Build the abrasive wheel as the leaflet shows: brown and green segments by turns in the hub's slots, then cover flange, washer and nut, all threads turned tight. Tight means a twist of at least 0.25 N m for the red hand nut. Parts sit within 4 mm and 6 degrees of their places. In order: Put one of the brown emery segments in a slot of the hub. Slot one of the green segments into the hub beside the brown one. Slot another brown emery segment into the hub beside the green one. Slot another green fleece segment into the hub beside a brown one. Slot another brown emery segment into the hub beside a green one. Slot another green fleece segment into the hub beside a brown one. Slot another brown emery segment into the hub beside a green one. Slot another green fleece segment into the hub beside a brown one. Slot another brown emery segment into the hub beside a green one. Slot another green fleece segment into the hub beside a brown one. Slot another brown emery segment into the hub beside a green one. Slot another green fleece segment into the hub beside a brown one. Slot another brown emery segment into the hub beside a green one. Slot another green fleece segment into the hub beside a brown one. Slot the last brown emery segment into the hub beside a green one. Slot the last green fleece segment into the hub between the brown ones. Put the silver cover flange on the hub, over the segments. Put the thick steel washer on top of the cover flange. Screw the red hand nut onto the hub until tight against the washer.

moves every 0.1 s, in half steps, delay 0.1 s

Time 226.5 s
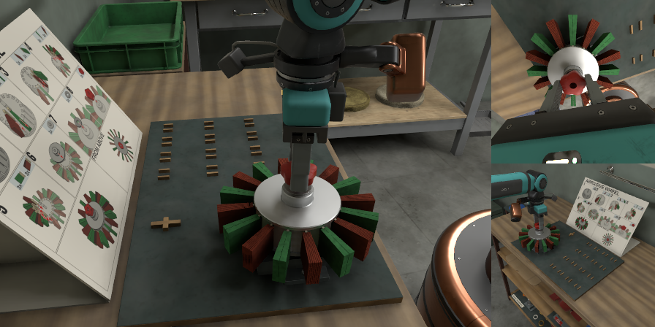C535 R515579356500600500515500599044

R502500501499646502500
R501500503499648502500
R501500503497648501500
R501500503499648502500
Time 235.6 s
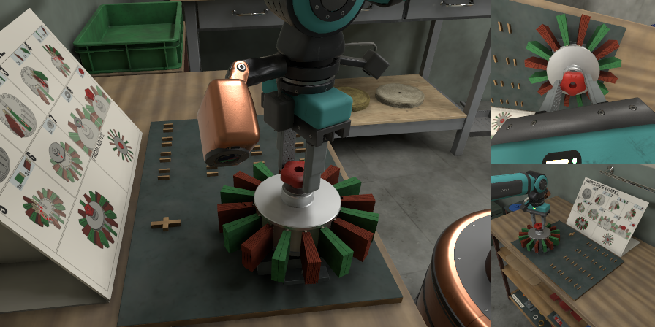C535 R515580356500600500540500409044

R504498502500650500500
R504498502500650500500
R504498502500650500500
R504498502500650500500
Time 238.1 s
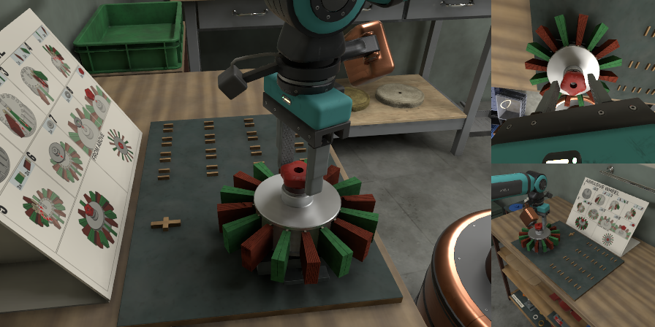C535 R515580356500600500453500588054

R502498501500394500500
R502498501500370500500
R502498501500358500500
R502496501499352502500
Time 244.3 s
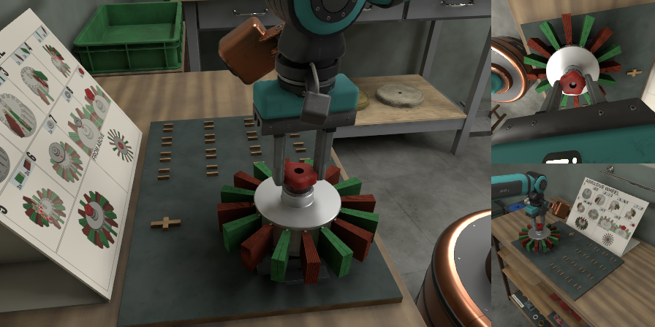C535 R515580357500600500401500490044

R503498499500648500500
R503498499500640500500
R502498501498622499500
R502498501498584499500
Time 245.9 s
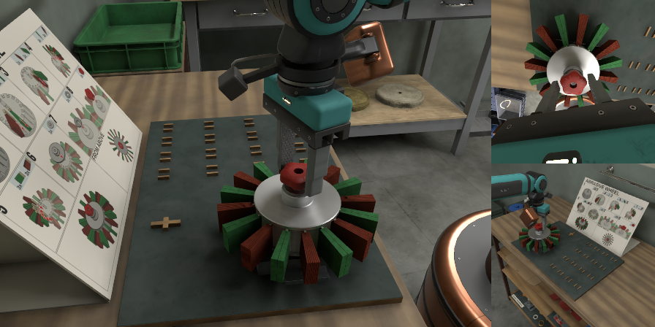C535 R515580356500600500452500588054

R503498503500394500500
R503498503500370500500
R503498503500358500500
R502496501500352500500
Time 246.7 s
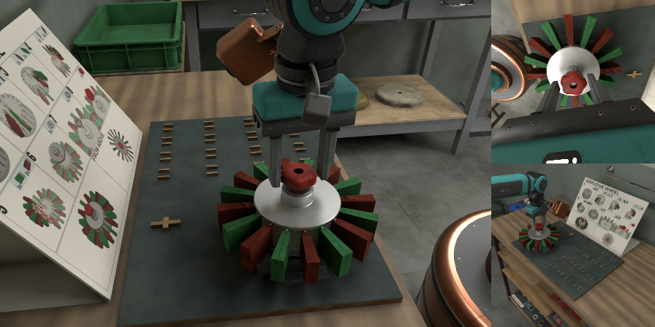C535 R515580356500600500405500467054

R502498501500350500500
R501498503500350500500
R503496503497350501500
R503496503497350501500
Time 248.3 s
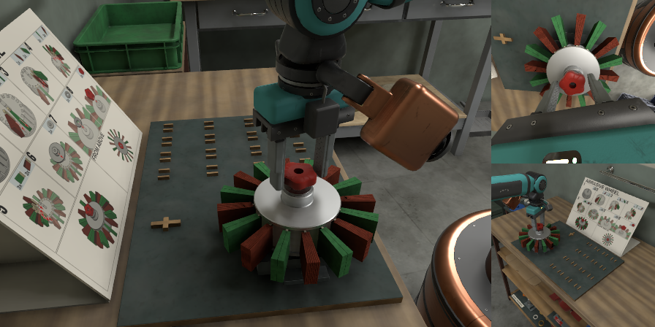C535 R515581356499600500580501560054

R501496503501360498500
R502498501500378500500
R502498501500416500500
hold
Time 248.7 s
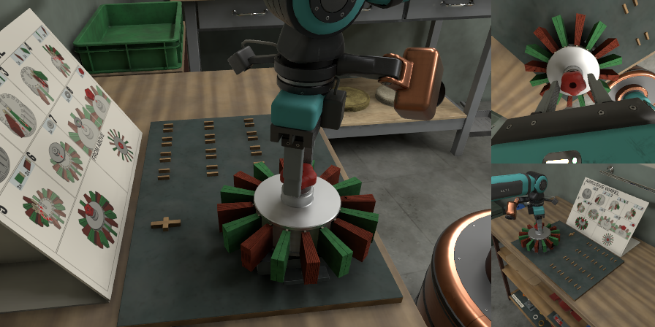C535 R515580356500600500527500596054

hold
hold
hold
hold
R504498502500500500460
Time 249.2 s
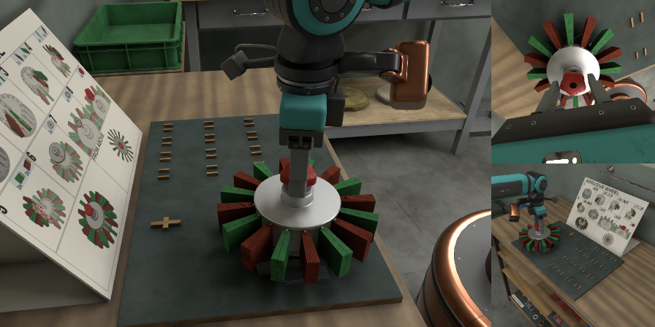C535 R515580356500600500515500599054

R504496502500500500460
R502496501500500500460
R502496501500500500490
R502496501500506500490
R504496502500534500490
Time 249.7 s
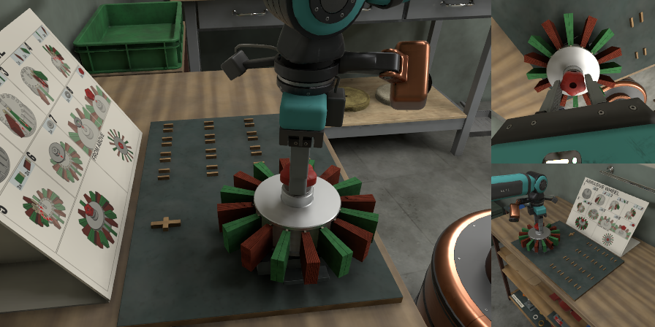C535 R515581356500600500516500599044

R504498502500570500500
R504498502500606500500
R501498503500630500500
R501498503500642500500
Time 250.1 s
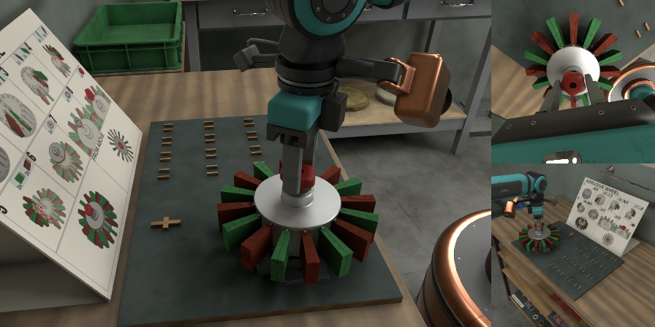C535 R515581356500600500560500580044

R501498503500648500500
R504498502500650500500
R504498502500650500500
R504498502500650500500
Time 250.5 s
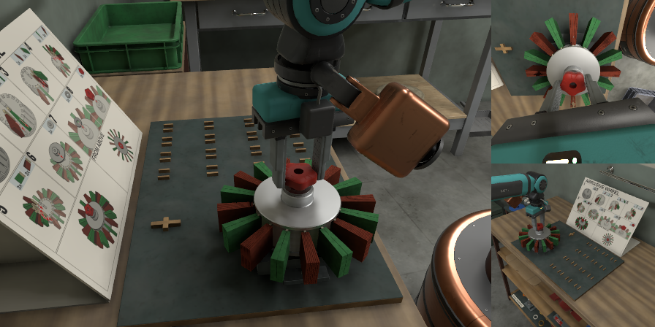C535 R515581356500600500600500510044

R504498502500650500500
R504498502500650500500
R504498502500650500500
R504498502500650500500
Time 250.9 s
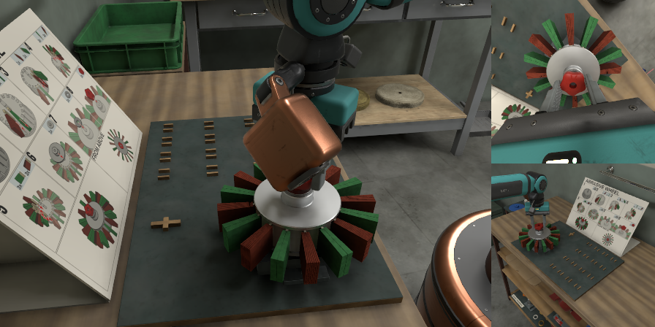C535 R515581356500600500574500433044

R504498502500650500500
R504498502500650500500
R504498502500650500500
R504498502498650499500
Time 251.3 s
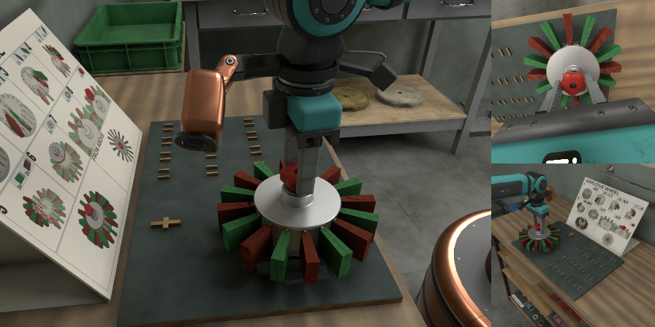C535 R515581356500600500510500401044

R504498502498650499500
R504496502500650500500
R504498502500650500500
R504496500500650500500
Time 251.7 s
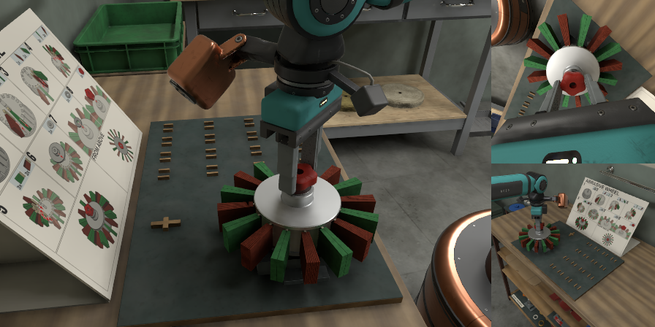C535 R515581357500600500433500426044

R502496501500650500500
R502496501498650499500
R502498501498650499500
R502496501498652499500
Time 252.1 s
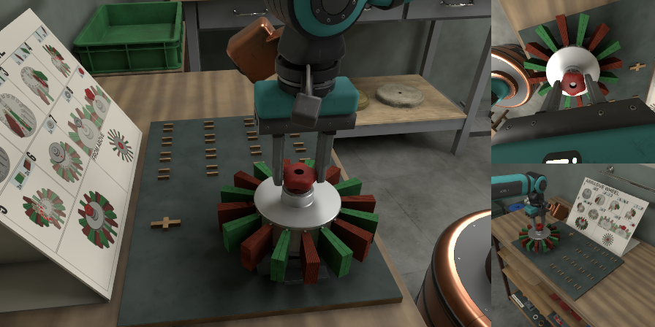C535 R515581357500600500401500510044

R502496501500650500500
R502496501500640500500
R502496501500622500500
R502496501498584499500
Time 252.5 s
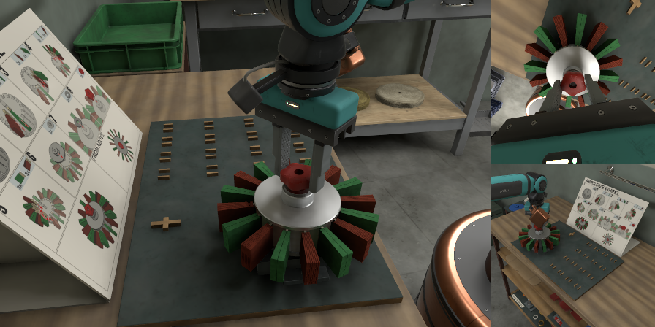C535 R515581356500600500437500578044

hold
hold
hold
hold
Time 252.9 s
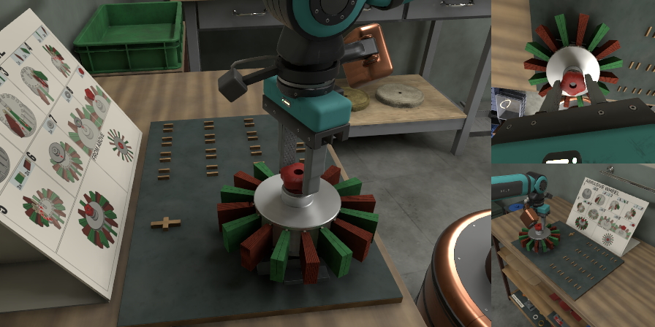C535 R515581356500600500454500589044

hold
R502496501500500500510
hold
hold
hold
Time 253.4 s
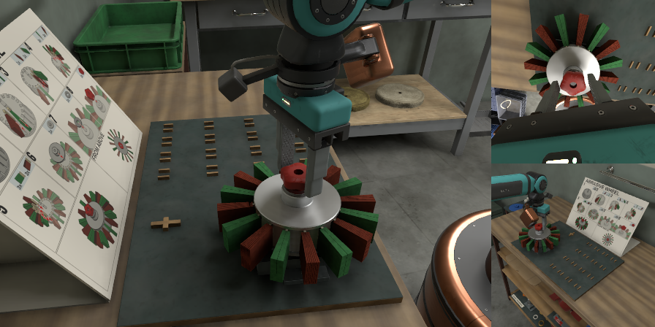C535 R515581356500600500454500589054

R502498501500494500500
R504498502500466500500
R504498502500430500500
R503498503500394500500
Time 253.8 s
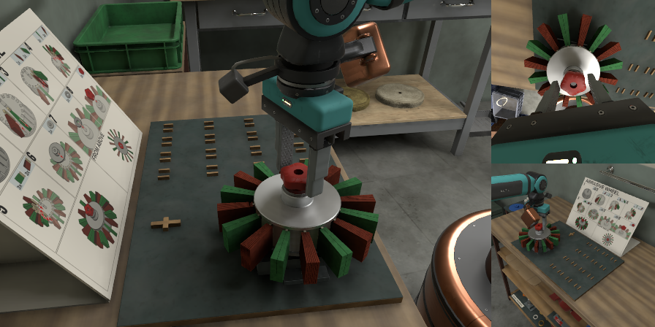C535 R515581356500600500441500581054

R501498503499370502500
R501498503499358502500
R502496501499352502500
R502496501500350500500
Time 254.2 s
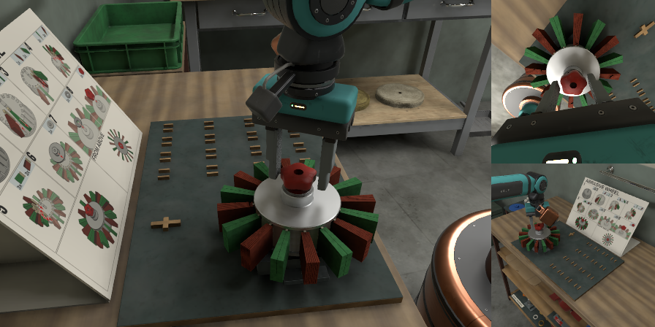C535 R515581356500600500404500529054

R502496501500350500500
R502498501500350500500
R502498501499350502500
R504496502499350502500
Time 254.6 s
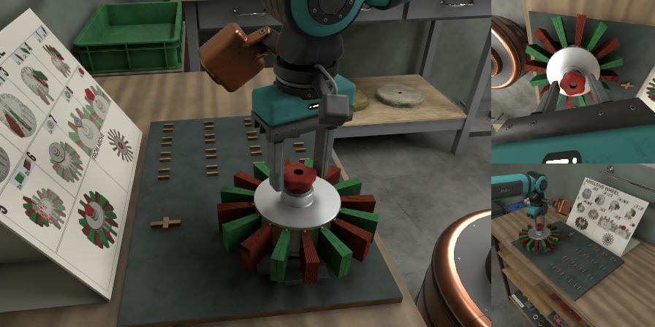C535 R515581356501600500414501448054

R503496503499350502500
R503496503499350502500
R501498503499352502500
R502498501498362499500
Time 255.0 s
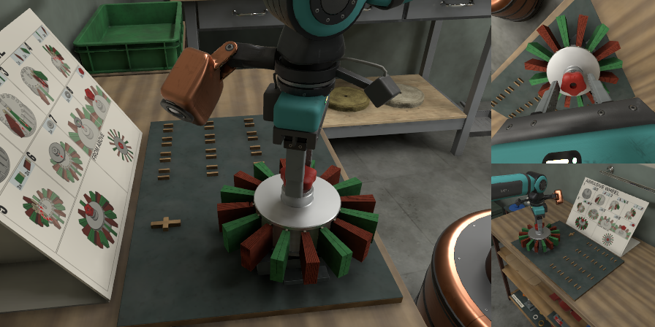C535 R515581356500600500481501402054

R502496501498378499500
R502496501498416499500
hold
hold
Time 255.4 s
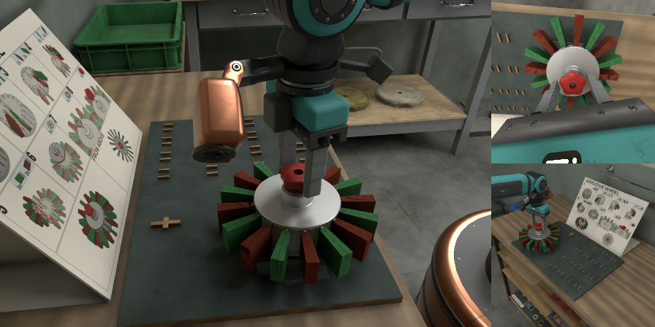C535 R515581356500600500542500409054

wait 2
R501498503500500500500
hold
R501498503500500500460
R502498501500500500460
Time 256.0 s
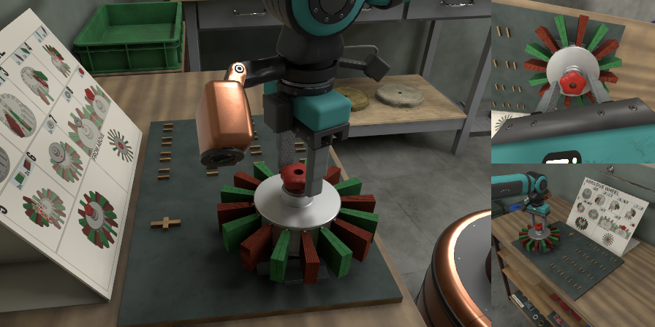C535 R515581356501600500546500411054

R502498501500500500460
R502498501500500500490
R502498501500504500490
R502498501500530500490
R502498501500562500500
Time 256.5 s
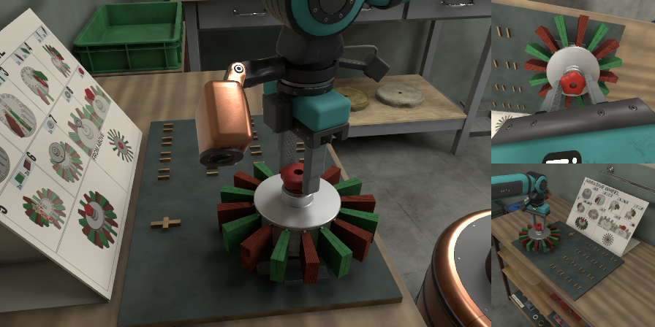C535 R515581356501600500543500410044

R502498501500594500500
R502498501500616500500
R502498501500626500500
R502498501500630500500
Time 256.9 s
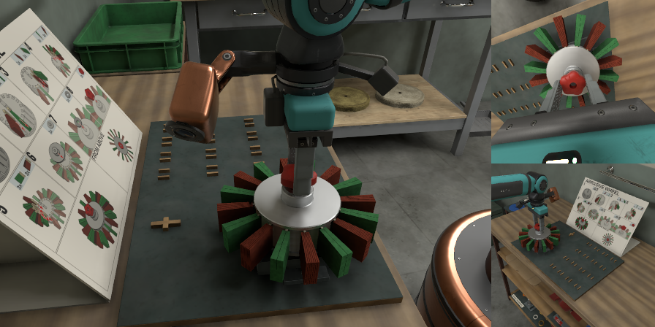C535 R515581356500600500486500401044

R504498502500632500500
R504498502500634500500
R504498502500634500500
R502498501501632498500
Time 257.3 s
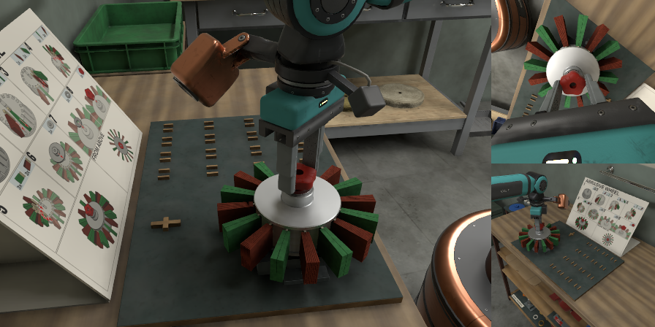C535 R515581356500600499423499436044

R502498501501622498500
R502498501501610498500
R504498502501594498500
R504498502501578498500
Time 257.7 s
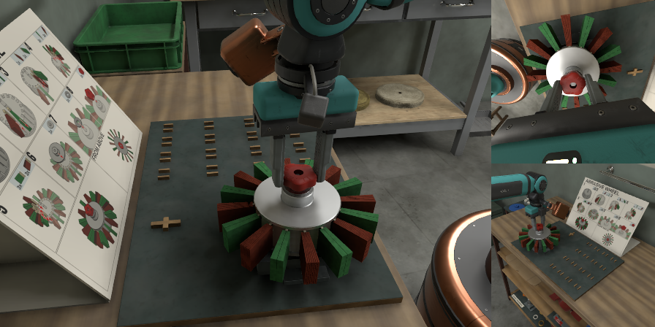C535 R515581356500600500401500488044

R504498502501568498500
R504498502501564498500
R504498502501564498500
R504498502499560497500
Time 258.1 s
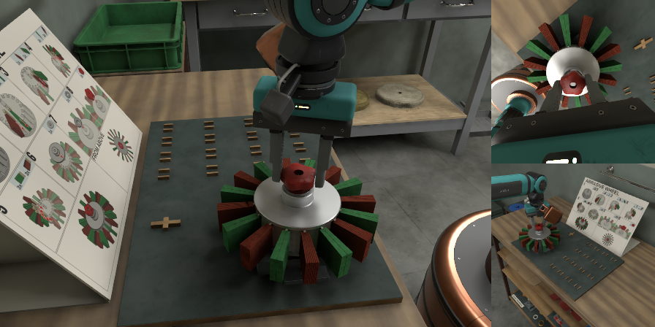C535 R515581356499600500404499527044

R504498502499544497500
hold
hold
hold
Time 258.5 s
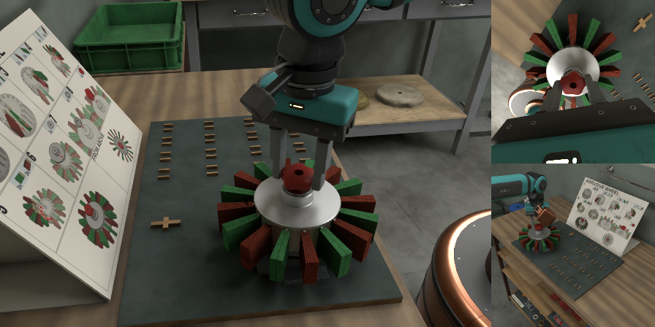C535 R515581356500600500412500547044

hold
hold
R504498502501504498526
hold
hold
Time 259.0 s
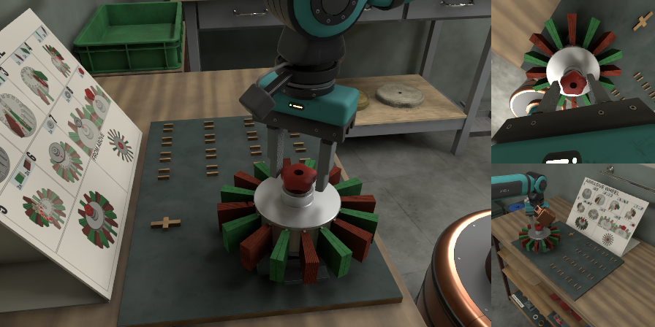C535 R515581356500600500413500549070

hold
R501490503498500499500
R501476503498496499500
R502452501
